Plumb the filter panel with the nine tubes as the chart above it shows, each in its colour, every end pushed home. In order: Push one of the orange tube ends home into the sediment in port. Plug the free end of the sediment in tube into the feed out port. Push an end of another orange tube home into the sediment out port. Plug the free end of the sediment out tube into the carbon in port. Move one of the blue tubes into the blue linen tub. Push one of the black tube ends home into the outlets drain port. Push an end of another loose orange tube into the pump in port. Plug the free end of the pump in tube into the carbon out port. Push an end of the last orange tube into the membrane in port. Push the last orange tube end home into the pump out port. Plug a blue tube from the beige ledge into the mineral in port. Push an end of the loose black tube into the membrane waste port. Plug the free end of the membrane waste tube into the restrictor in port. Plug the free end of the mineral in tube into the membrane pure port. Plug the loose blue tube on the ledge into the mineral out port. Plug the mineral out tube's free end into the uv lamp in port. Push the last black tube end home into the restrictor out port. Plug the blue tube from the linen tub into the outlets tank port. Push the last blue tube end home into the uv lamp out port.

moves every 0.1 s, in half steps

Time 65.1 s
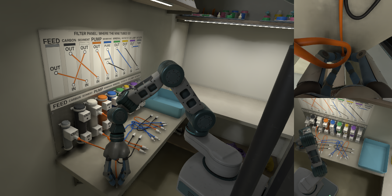C524 R481651379507591459581471449022t500479657i520500657m500521658r479500657e528547423

hold
R500506500
Rt500499501m500495500r505500500
hold
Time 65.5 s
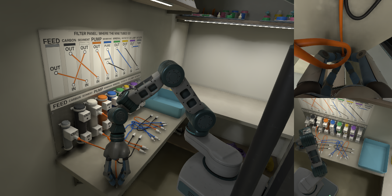C524 R481651379506591459581471448020t500480657i520500657m500519658r481500657e528547423

Rm500498500r502500500
Rt500513494i480500490m500481489r519500489
Rt500526484i462500473m500463471r536500472
Rt500534474i452500456m500455456r544500457
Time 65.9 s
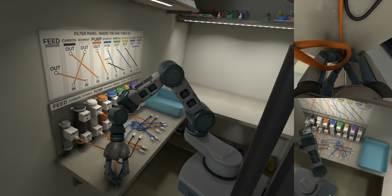C524 R481652379506591459581471448005t500484655i516500655m500509653r492500652e528547423

Rt500532476i454500458m500461462r538500463
hold
hold
hold
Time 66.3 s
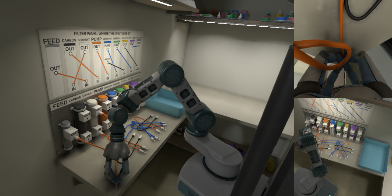C524 R481652379506591459581471448004t500485654i514500654m500508652r492500652e528547423

hold
R502498501
R502490501
R500472500503502500500
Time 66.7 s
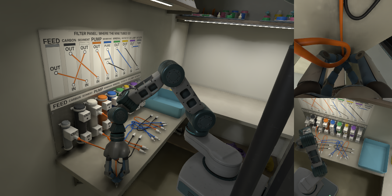C524 R481650379506591459580471448004t500485654i514500654m500508652r492500652e528547423

R502458501504508501500
R505456504510518503500t500526482i461500467m500466470r533500471
R505462506516528502500t500521487i467500475m500472478r527500479
R505470509519536505500t500524485i463500471m500469474r530500475
